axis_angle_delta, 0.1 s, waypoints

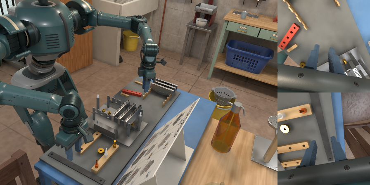R 481 -340 95, 0 0 -100, 3 -100 0, 34. L 514 146 132, 0 1 -100, 69 -73 0, 22. Base. Camera 901 -760 759, -35 75 -56, 87 48 10

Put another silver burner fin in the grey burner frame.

right position: 0.0 0.0 0.0
left position: 1.0 6.0 -0.6; rotation: 0.00 0.00 -1.00 13.6
base: 0.0 0.0 0.0
